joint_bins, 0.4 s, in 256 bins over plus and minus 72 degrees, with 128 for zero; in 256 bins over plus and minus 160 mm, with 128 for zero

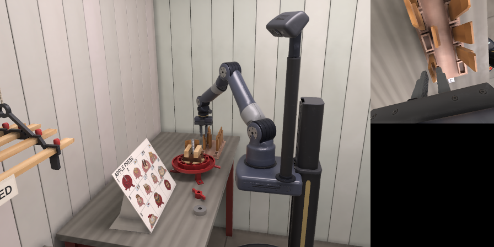R joints 43 48 76 0 56 47, 430 -355 122, 0 0 -100, -100 0 0, 20. Torso joints 577. Base. Camera 20 1513 817, 26 -92 -31, -96 -26 -3

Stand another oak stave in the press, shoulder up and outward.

128 129 128 128 127 128 46 128 128 128 128
